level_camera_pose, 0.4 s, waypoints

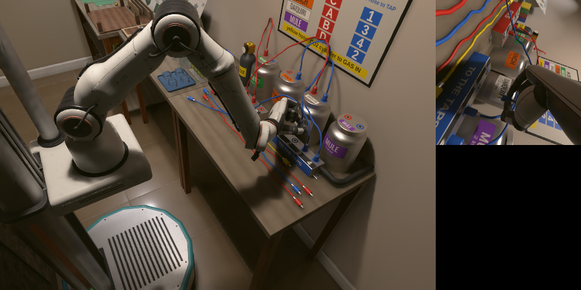R 342 722 816, 93 32 19, -19 -4 98, 2, tips 23 49 154, 26 81 157, 9 64 89, -15 62 79, -32 60 72. Base. Camera 866, 2 72 69, 100 -2 0
R586680454593532519481496598002t500500500i500500500m500500500r500500500l500500500 B500500500

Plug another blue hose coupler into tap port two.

R586694454592534519482494598000t502510496i502490495m500500499r500500499l501500500
